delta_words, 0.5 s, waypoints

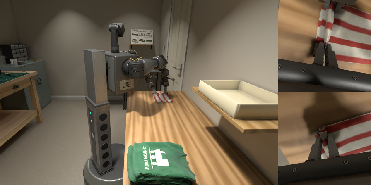R 286 537 1497, 7 99 -15, 5 -16 -99, 16. L 177 532 1491, 49 87 -11, 5 -16 -99, 6. Base. Camera 566, 1 34 94, 100 -2 0

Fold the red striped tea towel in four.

R right 0 tipaway 0 open 1 L right 0 tipaway 0 open 10 B500500500
